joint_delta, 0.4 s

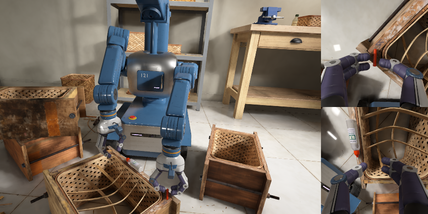R joints 129 -17 79 19 -48 41, 595 -90 278, -1 7 -100, 76 -65 -5, 32, tips 0 -25 146, 12 24 147, -12 24 147. L joints 100 -8 33 1 -60 98, 720 140 216, 9 0 -100, 0 -100 0, 18, tips 0 18 129, 12 -17 131, -12 -17 131. Torso joints 77. Camera 1224 128 700, -94 -5 -33, -8 100 5

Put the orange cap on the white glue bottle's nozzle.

R501501500499498500501i500500500m500500500 L482501485497503501485t500494500i500509500m500509500
